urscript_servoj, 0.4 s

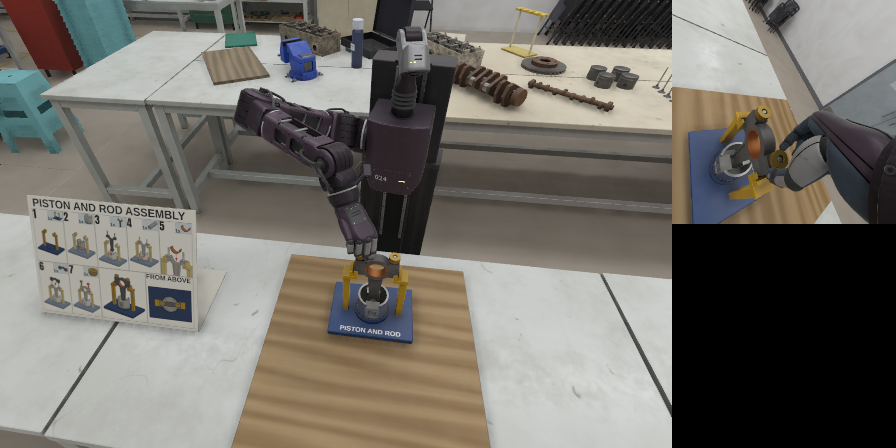R joints 125 32 -109 104 106 -50 22, 486 2 230, -1 -1 -100, 66 75 -1, 16, tips 13 20 104, 13 60 106, 5 36 62, -8 33 55, -18 33 50. Torso joints 559. Base. Camera 998 110 789, -70 -23 -68, -30 95 0
servoj([2.1798, 0.5620, -1.8985, 1.8166, 1.8431, -0.8763, 0.3833])
rq_move(206)
set_thumb([0.013, 0.020, 0.104])
set_index([0.013, 0.060, 0.106])
set_middle([0.005, 0.036, 0.062])
set_ring([-0.008, 0.033, 0.055])
set_little([-0.018, 0.033, 0.050])
set_torso([0.559])
set_base([0.000, 0.000, 0.0000])

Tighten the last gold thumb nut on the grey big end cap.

servoj([1.9325, 0.5389, -1.6437, 1.5264, 2.2261, -1.1483, -0.5928])
rq_move(229)
set_thumb([0.013, 0.023, 0.104])
set_index([0.013, 0.054, 0.105])
set_middle([0.005, 0.036, 0.063])
set_ring([-0.008, 0.034, 0.056])
set_base([0.000, 0.000, -0.0002])
